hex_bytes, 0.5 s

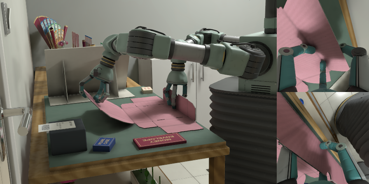R 148 409 1494, -9 99 -7, 68 1 -73, 29, tips 0 -34 145, 0 -1 137, -28 16 148. L -202 345 1375, -42 90 -12, -86 -44 -24, 45, tips 0 32 133, 26 -15 132, -26 -15 132. Base. Camera 439, -1 23 97, 100 4 0

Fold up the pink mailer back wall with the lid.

800800800800800800CEE80080080080080080080080080080273EA343A8801810B1C8007F47F3800800800800800800800800800
